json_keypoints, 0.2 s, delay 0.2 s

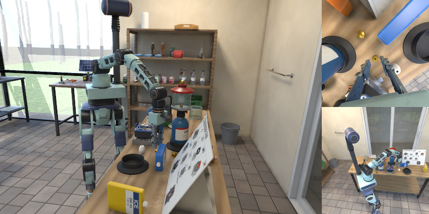R 652 211 56, 0 0 -100, 51 -86 0, 37. Base. Camera 1715 -202 573, -90 36 -26, 37 93 3
{"arm": {"points": [652.4, 211.3, 175.9, 638.0, 235.7, 55.9, 667.0, 186.4, 56.0]}, "base": [0.0, 0.0, 0.000]}

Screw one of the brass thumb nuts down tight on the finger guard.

{"arm": {"points": [652.5, 212.4, 148.2, 638.2, 236.8, 28.2, 667.2, 187.6, 28.3]}}
